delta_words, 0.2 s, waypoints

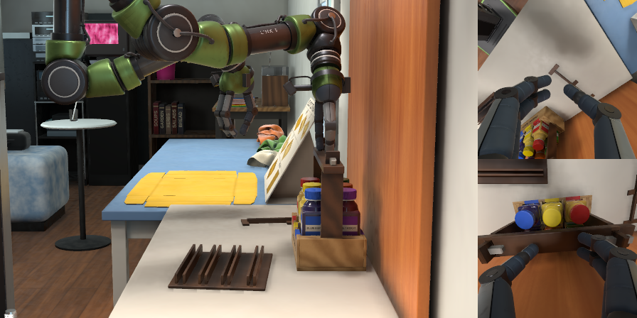R 175 202 1490, 3 100 1, 1 -1 100, 56, tips 0 -37 146, 12 38 148, -12 36 146. L -4 205 1788, 0 100 0, 77 0 64, 18, tips 0 18 145, 12 -17 147, -12 -17 146. Base. Camera 425, 0 15 99, 100 0 0

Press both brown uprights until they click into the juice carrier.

R left 1 up 4 tipaway 0 close 1t500500500i500499499m500500500 L left 1 open 1t500500500i500500500m500501500 B500500500
